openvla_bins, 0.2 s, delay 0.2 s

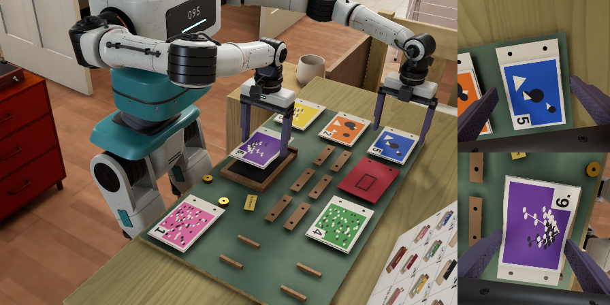R 93 -23 1325, -1 81 58, -84 -33 44, 103. L 482 -57 1436, -1 81 58, 83 33 -44, 119. Base. Camera 844, 1 -81 -58

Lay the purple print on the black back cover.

128 127 129 128 128 128 203 128 128 128 128 128 128 237 128 128 128
